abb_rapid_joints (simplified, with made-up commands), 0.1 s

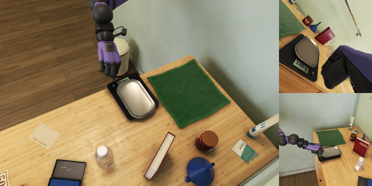R joints 66 -4 106 -55 -38 -5, 357 -304 65, 32 -27 -91, 93 -7 36, 0, tips 23 46 82, 18 51 120, 6 36 87, -9 32 79, -19 32 72. Torso joints 366. Base. Camera 780 -470 673, -44 31 -84, 49 87 7
MoveAbsJ [66.3,-4.2,105.6,-54.9,-37.7,-4.6], v10, fine, tool0;
g_MoveTo 0.0;
Set_thumb [23.1,45.5,81.6];
Set_index [17.6,51.1,119.7];
Set_middle [6.4,36.4,87.0];
Set_ring [-8.7,31.8,78.9];
Set_little [-19.4,32.5,71.6];
Set_torso [366.2];
Set_base [0.0,0.0,0.0];

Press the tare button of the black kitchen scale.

MoveAbsJ [65.6,-4.3,101.7,-51.7,-35.5,-8.8], v200, fine, tool0;
Set_thumb [22.2,45.1,79.6];
Set_index [17.6,50.9,119.9];
Set_middle [6.3,36.7,87.6];
Set_ring [-8.7,31.5,78.2];
Set_little [-19.2,32.5,71.4];
